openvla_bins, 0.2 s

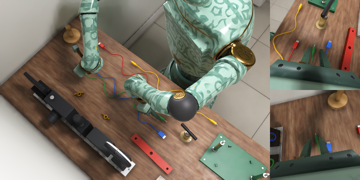R -270 -109 1363, -44 3 90, 58 -76 31, 26. L 111 106 1261, 52 60 61, -55 78 -30, 29. Base. Camera 1268, -4 -39 -92

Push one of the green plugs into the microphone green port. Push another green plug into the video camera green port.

127 128 135 128 128 128 60 129 131 134 128 128 128 66 128 128 128
